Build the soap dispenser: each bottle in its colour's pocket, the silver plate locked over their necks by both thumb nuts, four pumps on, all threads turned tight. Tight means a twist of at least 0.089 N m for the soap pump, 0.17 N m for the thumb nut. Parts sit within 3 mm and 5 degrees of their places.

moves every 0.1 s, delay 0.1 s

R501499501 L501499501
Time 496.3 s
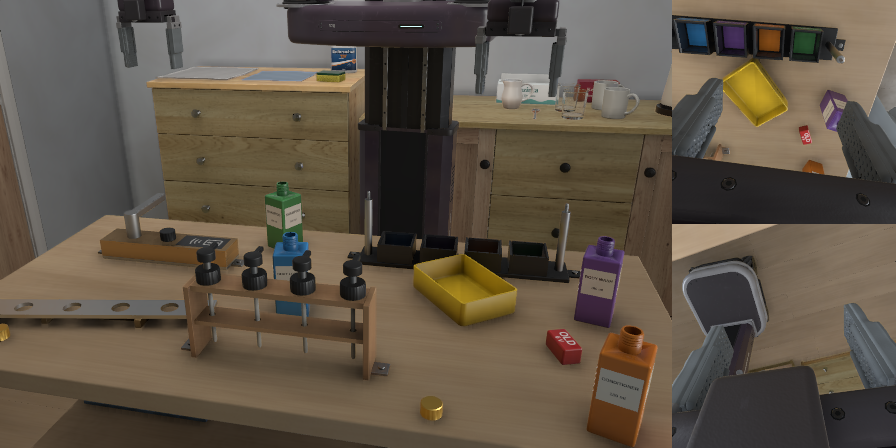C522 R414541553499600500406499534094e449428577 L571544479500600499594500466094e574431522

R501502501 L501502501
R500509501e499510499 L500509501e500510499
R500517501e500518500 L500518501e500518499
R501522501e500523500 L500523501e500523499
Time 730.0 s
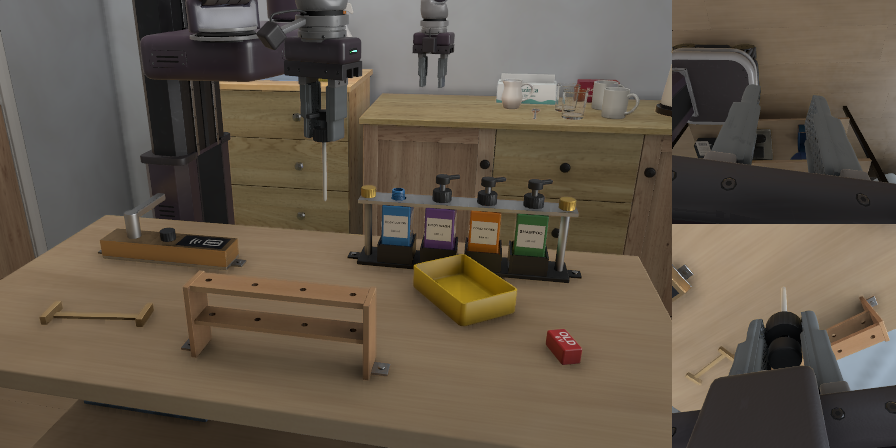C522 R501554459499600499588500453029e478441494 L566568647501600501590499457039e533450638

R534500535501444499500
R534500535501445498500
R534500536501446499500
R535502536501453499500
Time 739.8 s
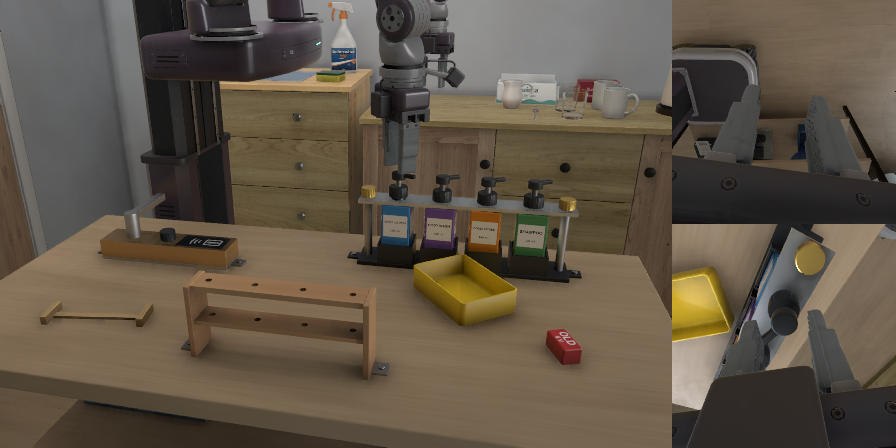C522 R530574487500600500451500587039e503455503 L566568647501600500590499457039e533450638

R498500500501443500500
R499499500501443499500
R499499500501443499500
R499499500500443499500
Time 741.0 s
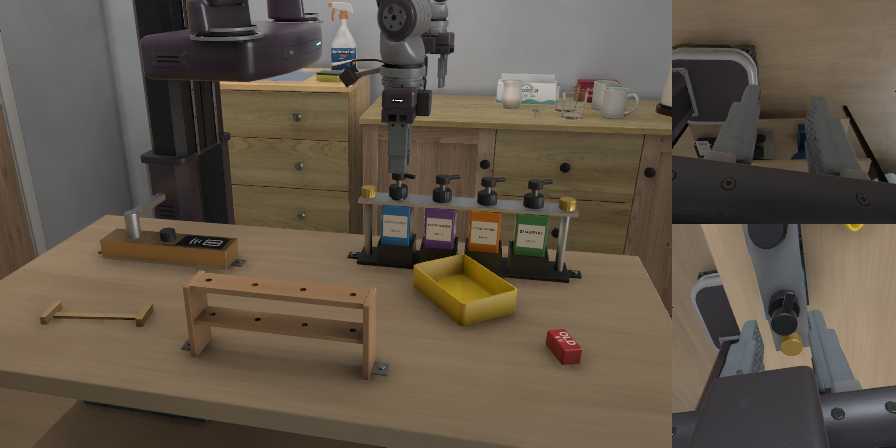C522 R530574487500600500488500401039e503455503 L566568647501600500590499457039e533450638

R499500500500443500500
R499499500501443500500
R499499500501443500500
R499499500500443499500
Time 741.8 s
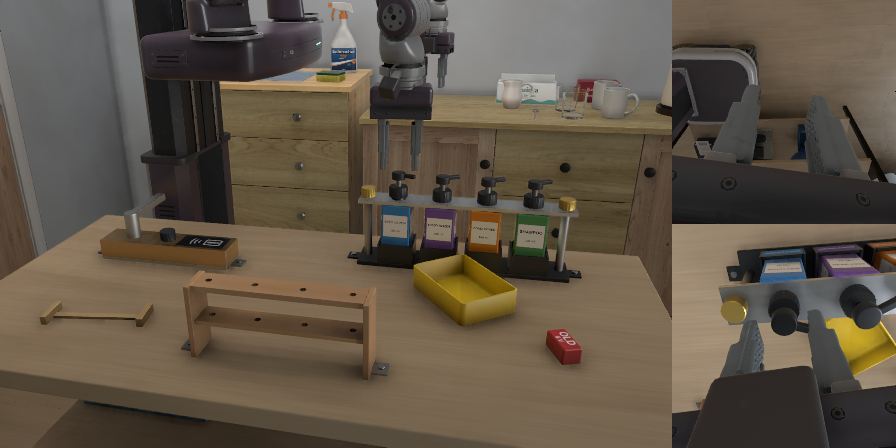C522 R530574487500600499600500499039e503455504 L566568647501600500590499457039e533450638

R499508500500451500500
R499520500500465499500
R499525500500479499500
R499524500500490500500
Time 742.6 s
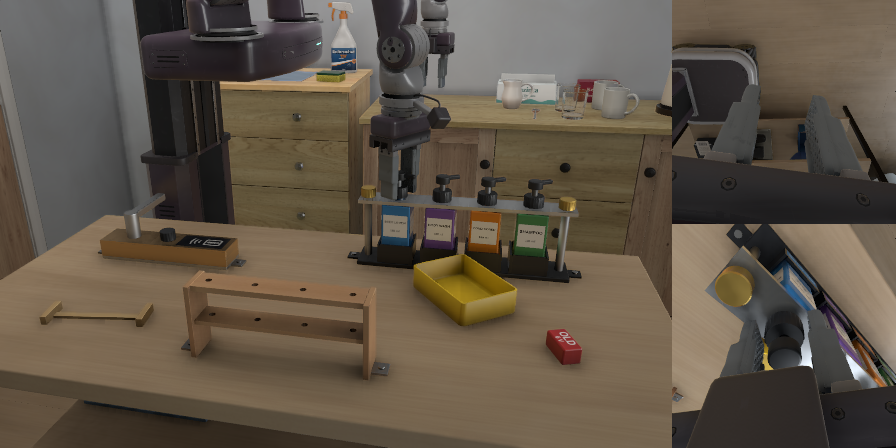C522 R530585487500600500572500570039e507464501 L566568647501600500590499457039e533450638

hold
R499499500500500500486
hold
hold
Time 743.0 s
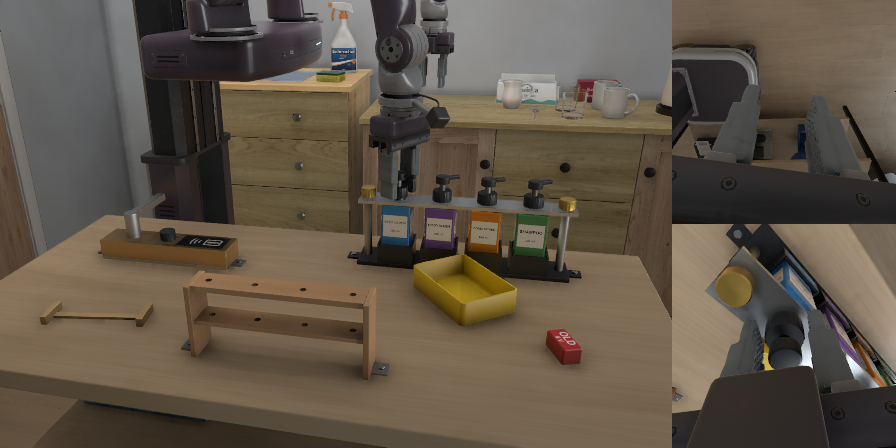C522 R530585487501600500571500570037e507463500 L566568647501600500590499457039e533450638

hold
hold
R499500500500514500495
R499500500500535500500
R499500500500550500500
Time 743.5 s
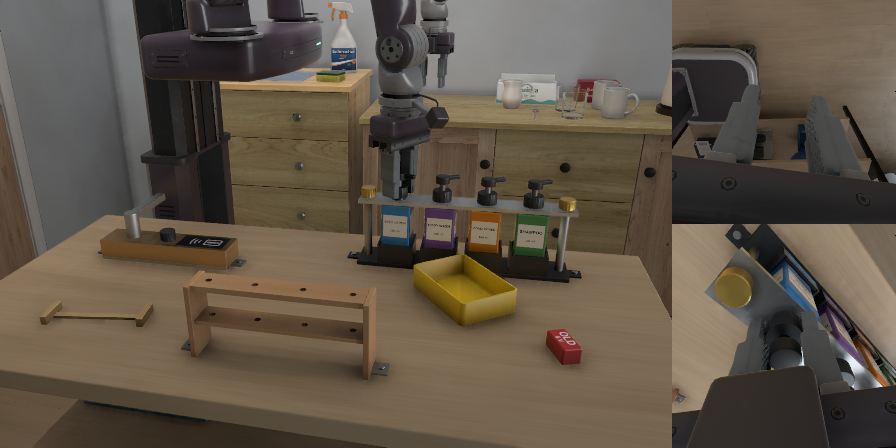C522 R530585487501600500576500565029e507463500 L566568647501600500590499457039e533450638

R499500500500554500500
R499500500500555500500
R499500500500555500500
R499500500500554500500
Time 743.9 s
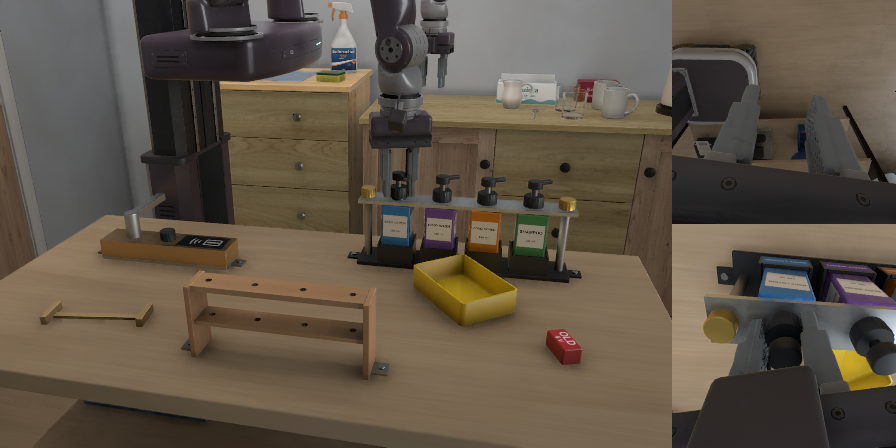C522 R530585487501600500600499494029e507463500 L566568647501600500590499457039e533450638

R499500500500554500500
R499500500500555500500
R499500500500555500500
R499500500500554500500
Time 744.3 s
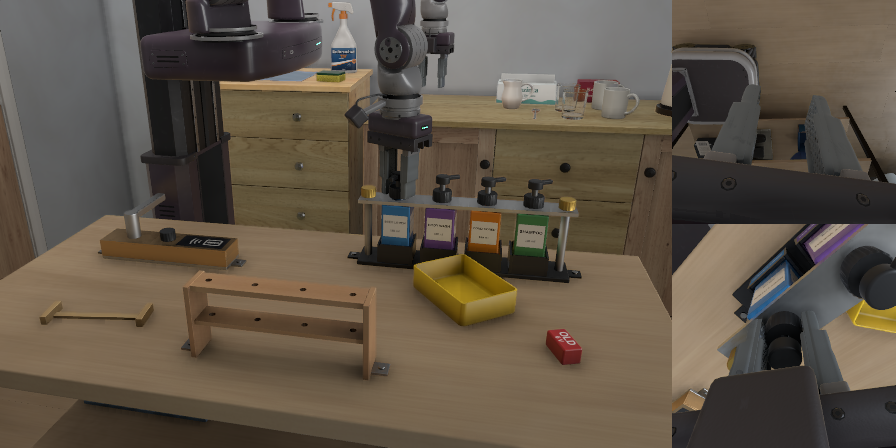C522 R530585487501600499565499424029e507463500 L566568647501600500590499457039e533450638

R499500500500555500500
R499500500500555500500
R499500500500554500500
R499500500500555500500
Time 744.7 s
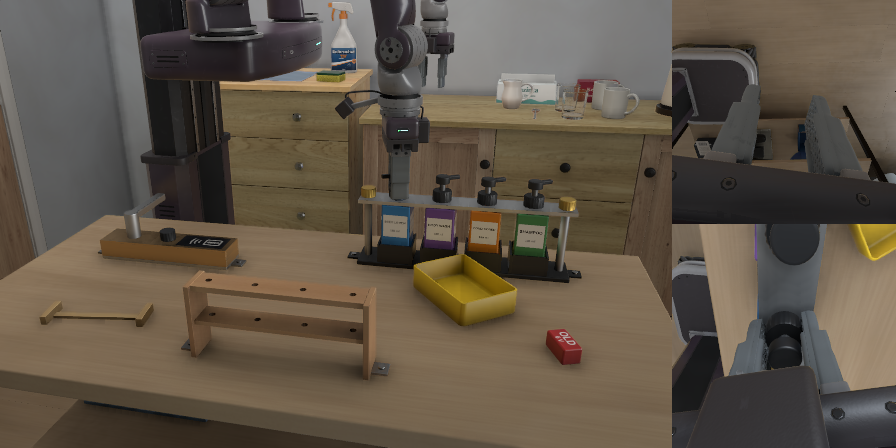C522 R530585487501600499491499400029e507463500 L566568647501600500590499457039e533450638

R499500500500554500500
R499500500500555500500
R499500500500555500500
R499500500500554500500
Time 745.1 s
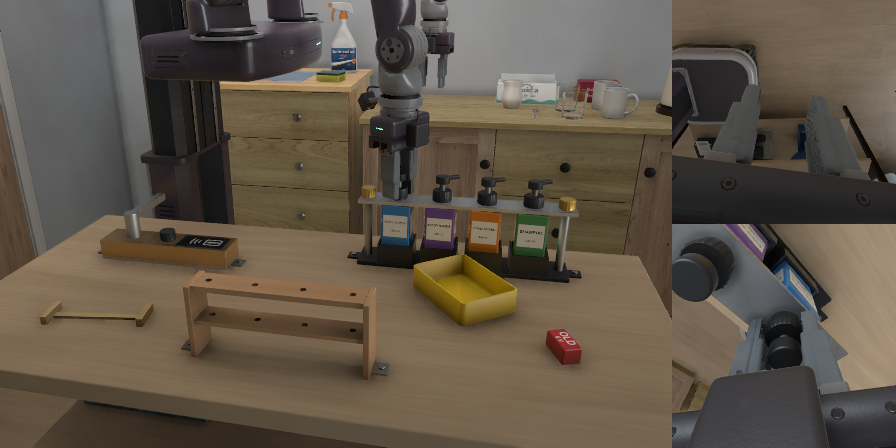C522 R530586487501600499422500437029e508464501 L566568647501600500590499457039e533450638

R499500500500554500500
R499500500500555500500
R499500500500555500500
R499500500500554500500
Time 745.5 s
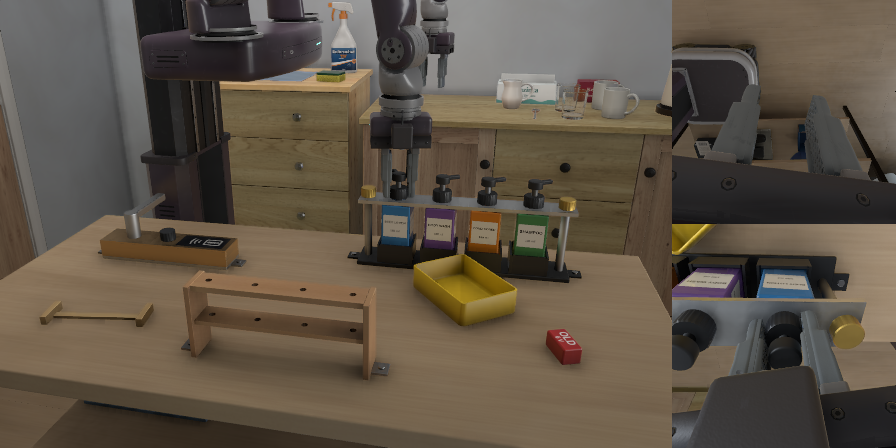C522 R530586487500600499401500513029e508464501 L566568647501600500590499457039e533450638

R499500500500555500500
R499500500500555500500
R499500500500554500500
R499500500500545500500
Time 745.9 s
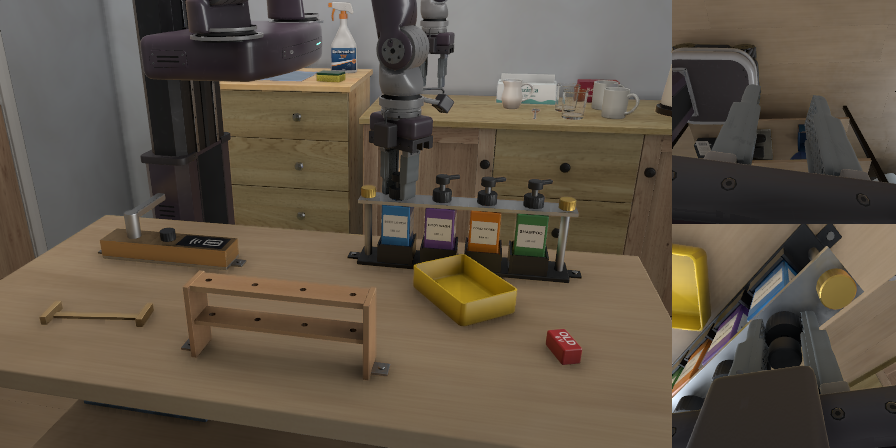C522 R530586487500600499440500580029e508464501 L566568647501600500590499457039e533450638

R499500500500532500500
R499500500500524500500
R499499500500521500500
R499499500500515500500
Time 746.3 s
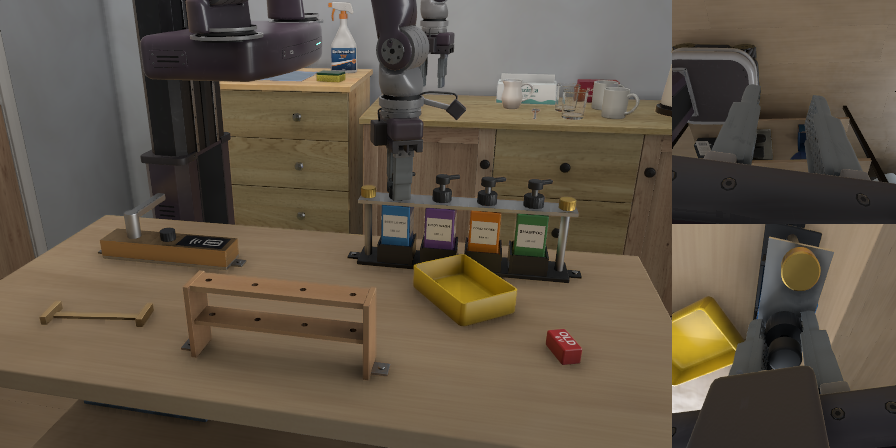C522 R530586487500600500488500599029e507464500 L566568647501600500590499457039e533450638

hold
hold
R499499500500502500511
hold
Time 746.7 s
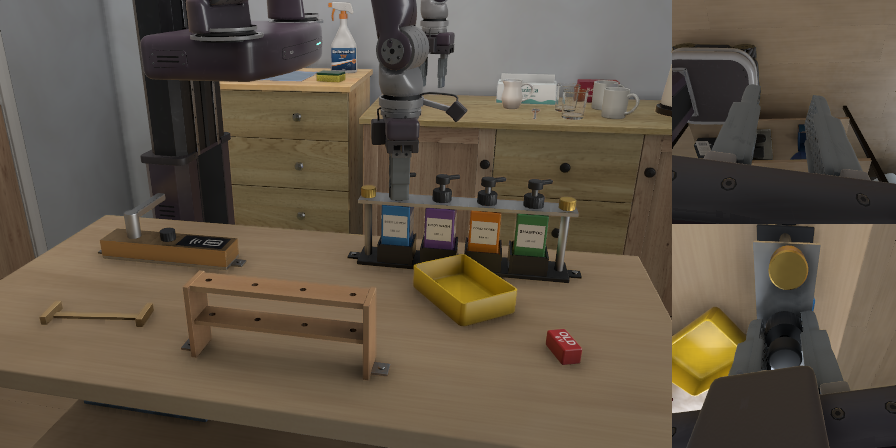C522 R530586487500600500500500600029e507464500 L566568647501600500590499457039e533450638

hold
hold
hold
R499496500
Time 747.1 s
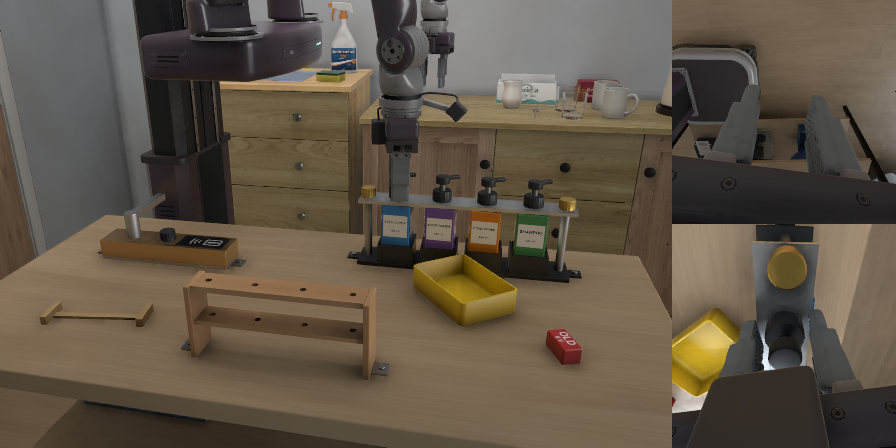C522 R530586487500600500502500600040e507464500 L566568647501600500590499457039e533450638

R499490500
R499478500
R499466500
R499458501
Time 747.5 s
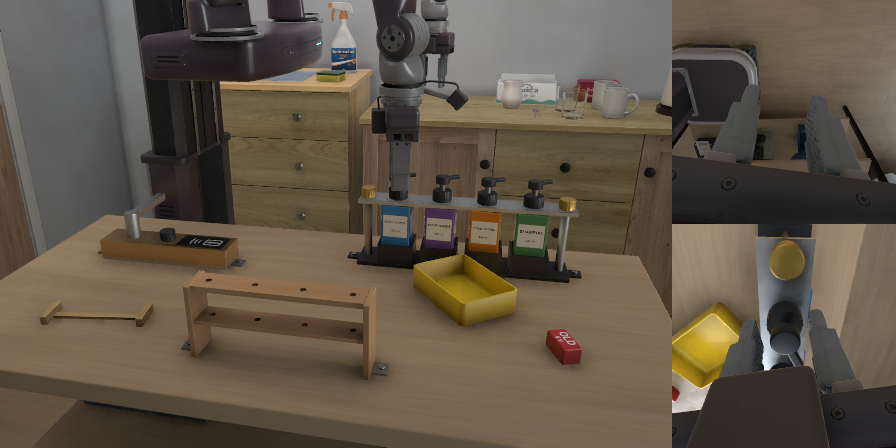C522 R530579487500600499502501600040e506460502 L566568647501600500590499457039e533450638

R499456501
R499463500
R499475500
R500487499
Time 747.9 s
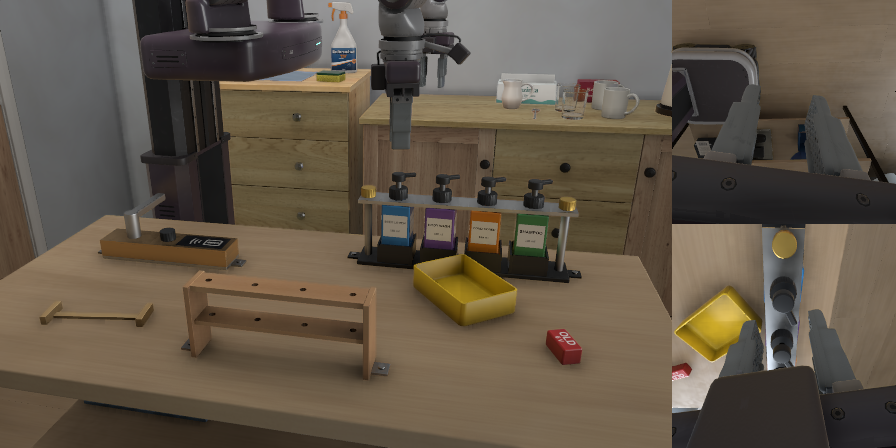C522 R529563487501600499502501600040e498448506 L566568647501600500590499457039e533450638

hold
hold
R499499500
hold
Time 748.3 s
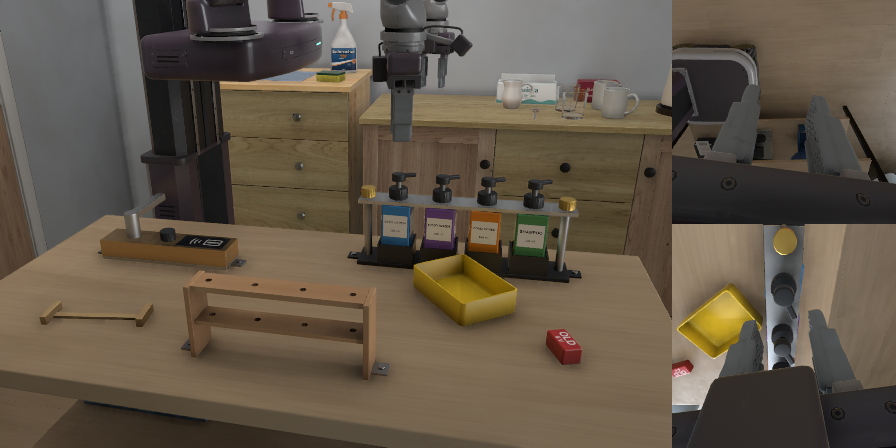C522 R530561487500600500502500600040e497446507 L566568647501600500590499457039e533450638

hold
hold
hold
hold
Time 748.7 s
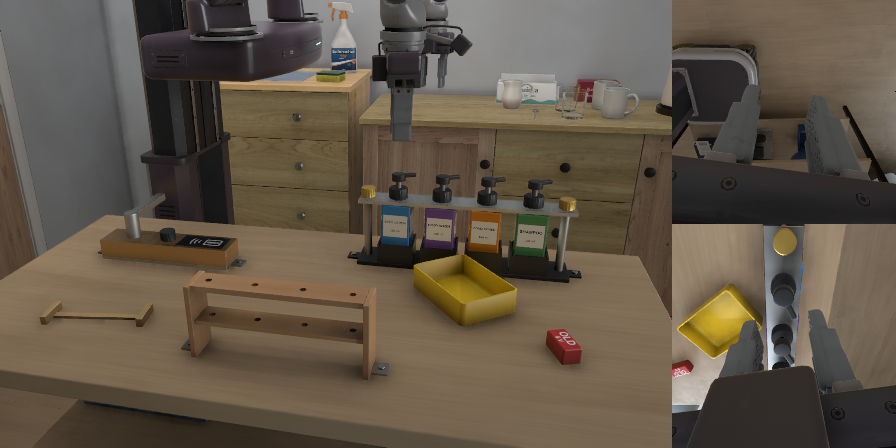C522 R530561487500600500502500600040e497446507 L566568647501600500590499457039e533450638

hold
hold
hold
hold
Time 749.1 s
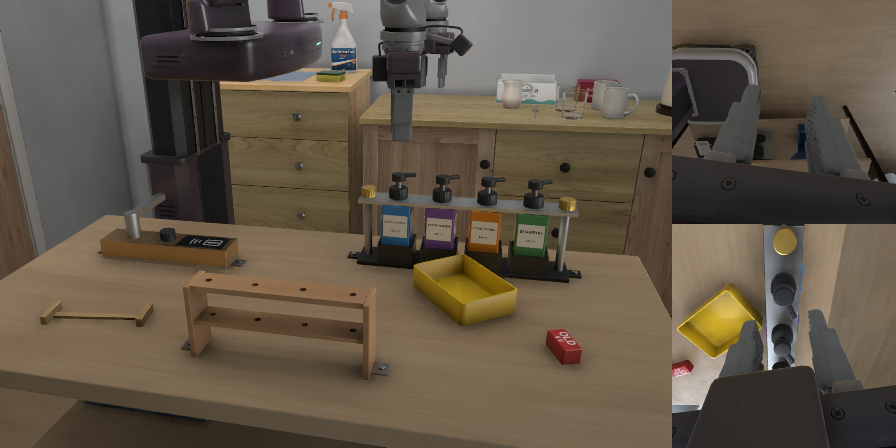C522 R530561487500600500502500600040e497446507 L566568647501600500590499457039e533450638

done
